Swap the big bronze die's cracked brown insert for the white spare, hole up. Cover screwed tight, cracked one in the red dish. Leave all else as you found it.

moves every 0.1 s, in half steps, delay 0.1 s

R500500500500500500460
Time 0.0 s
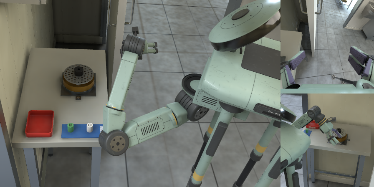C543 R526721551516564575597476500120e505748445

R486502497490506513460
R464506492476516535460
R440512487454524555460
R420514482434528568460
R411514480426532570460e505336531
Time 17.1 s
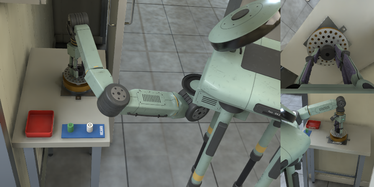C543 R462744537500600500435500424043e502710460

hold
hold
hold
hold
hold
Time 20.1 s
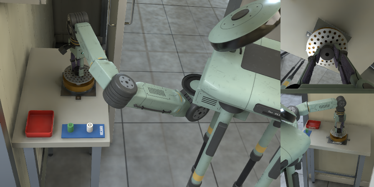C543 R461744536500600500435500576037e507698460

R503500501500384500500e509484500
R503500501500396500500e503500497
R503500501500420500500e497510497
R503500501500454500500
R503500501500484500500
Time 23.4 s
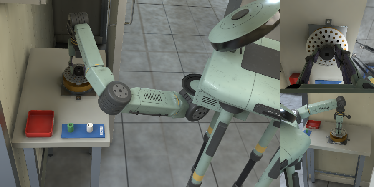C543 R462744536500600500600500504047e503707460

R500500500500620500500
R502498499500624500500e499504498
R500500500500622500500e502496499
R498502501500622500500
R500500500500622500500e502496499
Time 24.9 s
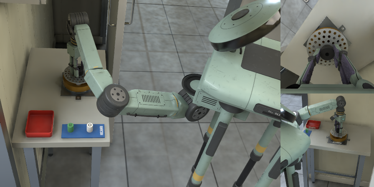C543 R461744536500600500434500425037e501711460

hold
hold
hold
R501500502500468500500
R501500502500434500500
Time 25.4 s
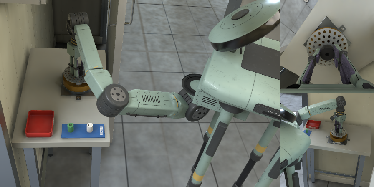C543 R461744536500600500436500423037e501711460

R500500500500406500500
R500500500500388500500
R500500500500378500500e514468496
R500500500500380500500
R500500500500382500500
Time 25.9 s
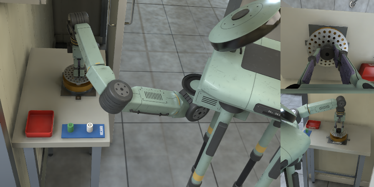C543 R462744537500600500526500403037e504705460

R500500500500380500500
R502500499500378500500
R502500499500380500500e506486499
R502500499500378500500
R502500499500380500500e499504498
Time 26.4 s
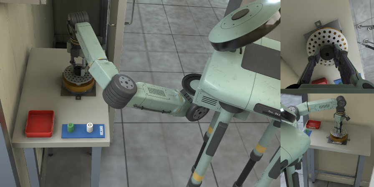C543 R461743537500600500598500480037e507699460

R502500499500378500500
R502500499500378500500e499504498
R502500499500378500500e499504498
R502500499500380500500e497508497
R502500499500378500500e499502498
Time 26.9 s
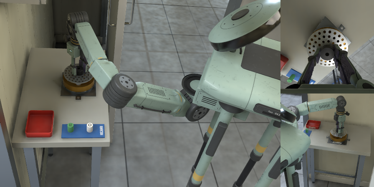C543 R461743537500600500560500580037e507698460

R502500499500378500500e499504498
R502500499500380500500e501502497
R502500499500380500500e504496498
R503500501500380500500e501500497
R503500501500378500500e499502498
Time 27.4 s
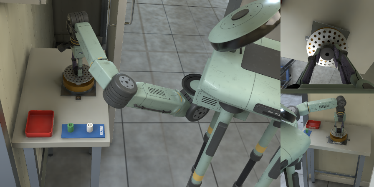C543 R461743536500600500454500589037e507698460

R503500501500380500500e498506496
R503500501500384500500
R503500501500398500500
R503500501500418500500
R503500501500452500500
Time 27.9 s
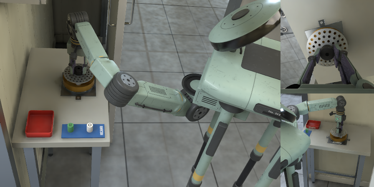C543 R461743536500600500400500506037e508696460

hold
hold
hold
R503500501500502500510
hold
hold
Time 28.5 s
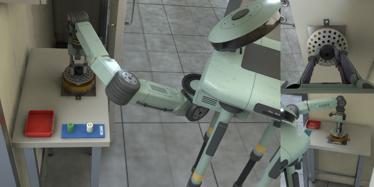C543 R461743536500600500400500492037e509694460

hold
hold
hold
R500500500500520500500
R500500500500556500500
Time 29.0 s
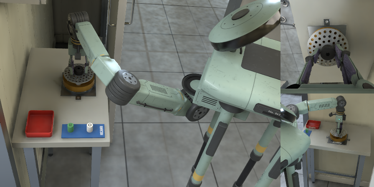C543 R462743536500600500400500494047e509694460

R498502501500590500500e483534496
R498502501500608500500
R500502500500616500500
R502500499500622500500
R500500500500622500500
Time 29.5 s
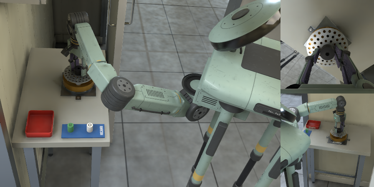C543 R462743537500600500433500575047e505702460

R498500501500622500500
R500500500500622500500
R500500500500622500500e498506501
R500500500500622500500
R500500500501622502500
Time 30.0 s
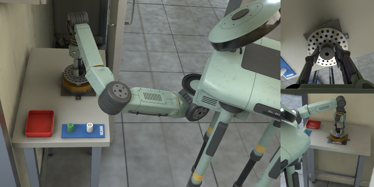C543 R462743536500600500539500592047e503707460

R500500500500622500500e502496499
R500500500500622500500
R500498500500620500500e504494498
R500502500500622500500e504494498
R500500500500624500500
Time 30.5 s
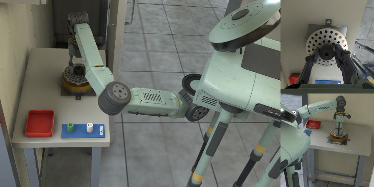C543 R462743537500600500600500507047e503708460

R500500500500624500500e501500497
R498502501500622500500e503496497
R500500500501620502500
R500500500500614500500e502498499
R500500500500602500500
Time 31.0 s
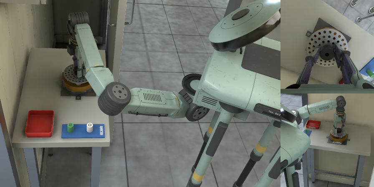C543 R462744537500600500549500413047e502708460

R500498500500574500478
R500500500500536500500
hold
R502500499500500500500
hold
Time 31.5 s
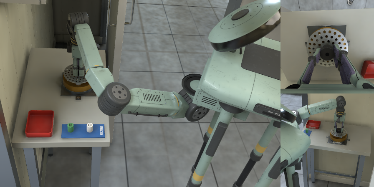C543 R461743536500600500507500400037e502709460

hold
hold
hold
hold
hold
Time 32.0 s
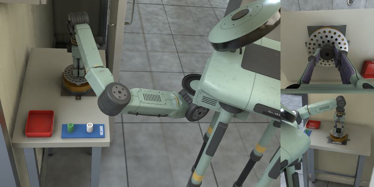C543 R461743536500600500507500400037e502709460

R500500500500462500500
R500500500500422500500e510476498
R500500500500398500500
R502500499500388500500
R502500499500382500500
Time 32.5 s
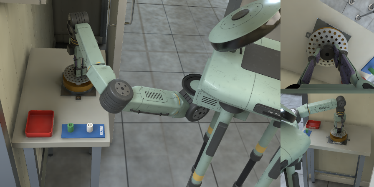C543 R461743537500600500560500420037e504705460

R502500499500378500500
R502500499500380500500
R502500499500380500500e504490500
R502500499500380500500e501498497
R502500499502378499500e497506497
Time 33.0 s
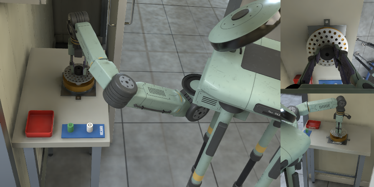C543 R461743537500600500598500519037e507698460

R502500499502378499500
R502500499500378500500e501502497
R502500499500380500500e500500500
R502500499500378500500e497508499
R502500499500378500500e500500500
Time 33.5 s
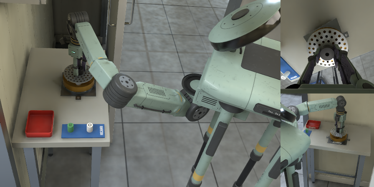C543 R461743537500600500524500597037e507698460

R502500499502382499500e497506499
R502500499502382499500e501500497
R503500501502380499500e499502498
R503498501502378499500e501500497
R503496501502382499500
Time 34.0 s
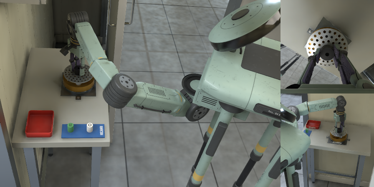C543 R461743536500600500423500564037e507698460

R503492501502394499500e504494498
R503490501500410500500e498502501
R502492499500446500500e498502501
R500494500500480500500
hold
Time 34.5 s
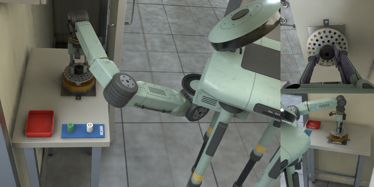C543 R462742536500600500400500494037e507697460

hold
R500476504500510500500
R500456515500524500500
R497452547500552500500
R491466580500578500500
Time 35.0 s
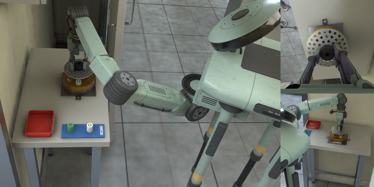C543 R461736539500600500400500506037e507696462

R488480597501594502500
R489490599501602502500
R489498601501610502500
R489508601501612502500
R490524596501610502500
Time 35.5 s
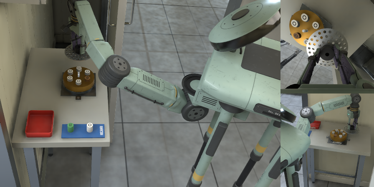C543 R458733564501600500444501583037e500699487

R491540585501604502500
R493562564501598502500
R494578542503584501500
R497580519502556499500
R498570505500524500500
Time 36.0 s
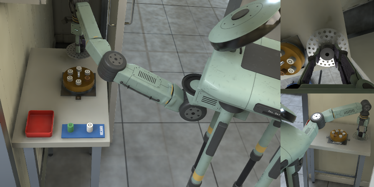C543 R457749582500600500527500596037e498709504

R500556500501506502500
R500542500
R502524499
hold
hold
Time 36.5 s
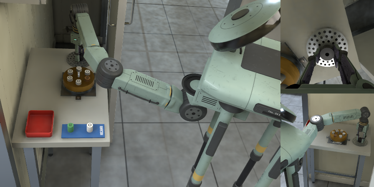C543 R457760582500600500532500595037e495716502

hold
R500502500500500500517
hold
hold
hold
hold
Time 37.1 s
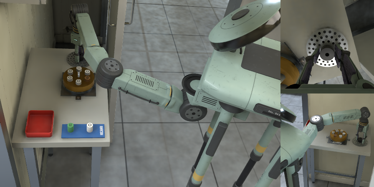C543 R457760582500600500532500595050e495716502

hold
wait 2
R500476500
R499448498501502502480
R501414493507514510500
R505398481513528520500
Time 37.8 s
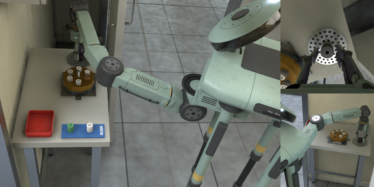C543 R457755582499600500533500594052e496713502

R510406454515538535500e509462396
R516422427518544547500
R526450404509552540500
R533474390492554527500
R536494382483556512500
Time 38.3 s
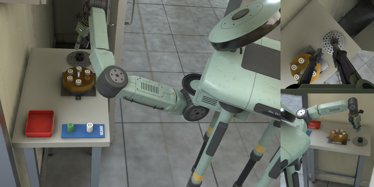C543 R460734567472594517564505577034e500704474

R537502379484558498500
R535510386495558485500
R533516396507556475500e522582412
R525526423510546478500
R515534459507532486500
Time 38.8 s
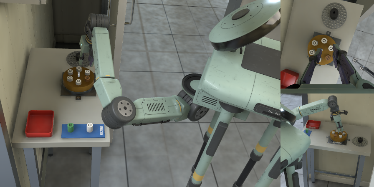C543 R470734537483595525593507535034e508715445

R505526487503516492500
hold
hold
hold
hold
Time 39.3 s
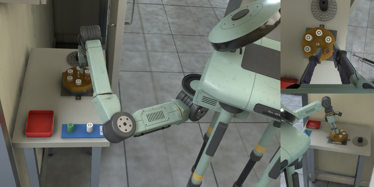C543 R472739532493595531598500521034e509723441

R502516499
R502530499
R500538500
R500536500
R502528499
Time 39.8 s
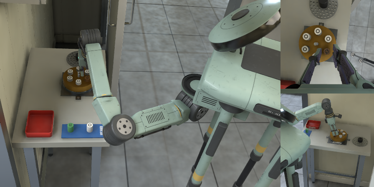C543 R472744532494595530598500521034e509726439

R502518499
R500508500
hold
hold
R500500500500500500480
hold
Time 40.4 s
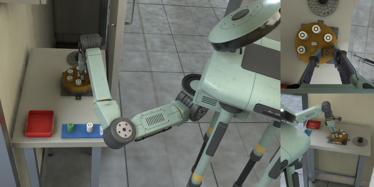C543 R472748532494595531598500521034e509729438

hold
hold
hold
hold
R500500500
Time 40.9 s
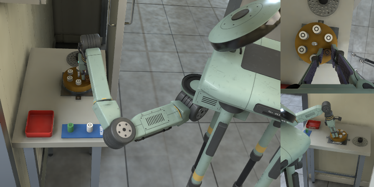C543 R472748532493595531598500521023e509729438

hold
hold
hold
R502474499
R498448496500498500500
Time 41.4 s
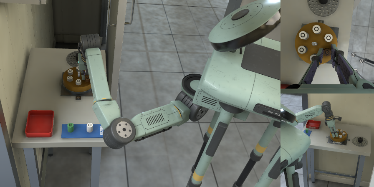C543 R472748532493595531598500521022e509729439

R486424478496486502500
R468420453492472506500e528410490
R448438422483456516500e547406473
R436468399478446525500e552428469
R429490392482442523500
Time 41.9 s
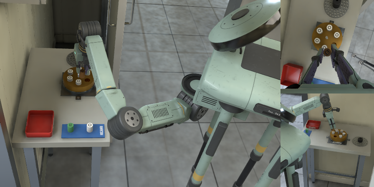C543 R465732522483596522592507539022e514712437

R426498386489440520500
R428500390499442512500
R428502390507442506500
R427508388513442501500
R432516394517446499500
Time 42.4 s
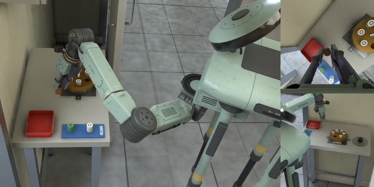C543 R446730493465594501557521579022e524706430

R441538406520448496500
R455558428522456495500
R472562456518464496500
R488548483512474497500
R498526501505486498500
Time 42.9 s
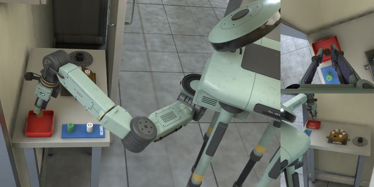C543 R432741471469595503518503598022e525713426

R501510502
hold
hold
hold
R500516500
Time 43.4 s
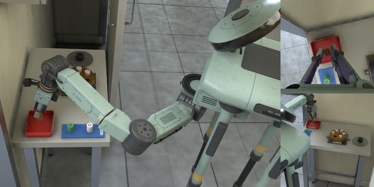C543 R432744471469595504512500599022e525715425

R500532500
R500540500
R500536500
R500530500
R500520500
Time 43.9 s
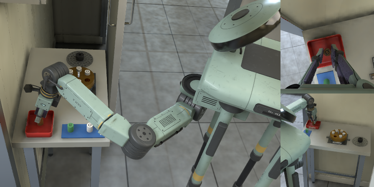C543 R432752471469595504512500599022e525719424

R500508500e499512498
hold
hold
R500504500500500500500
hold
